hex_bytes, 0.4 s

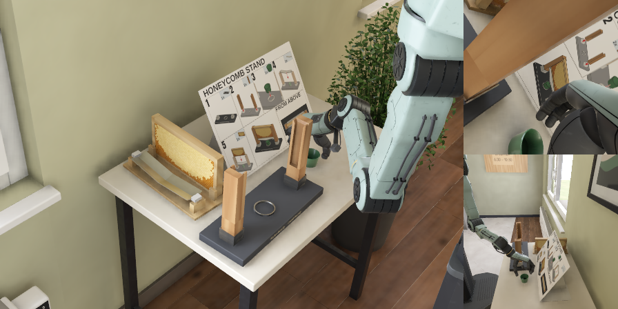R 292 1171 1541, 16 94 30, -88 0 48, 74, tips 20 10 148, 31 103 150, 8 102 150, -13 48 79. Base. Camera 1233, 3 61 79, 100 -5 0

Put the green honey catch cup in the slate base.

7FE8039798008008007798008908008007C88008007C58008008077F3800800800
